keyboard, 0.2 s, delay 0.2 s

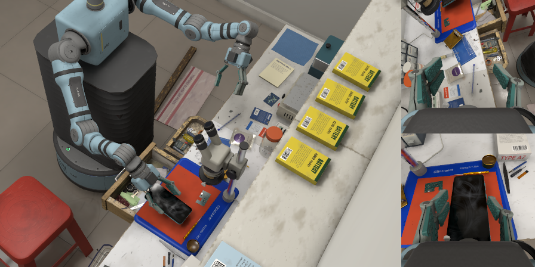R 46 1666 837, 66 65 -38, -58 11 -81, 75. L 254 1552 1267, -25 70 -66, -71 33 62, 95. Camera 1739, 8 83 56, 100 -10 0

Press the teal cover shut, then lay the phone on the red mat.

R> d2 f13 s1 x10
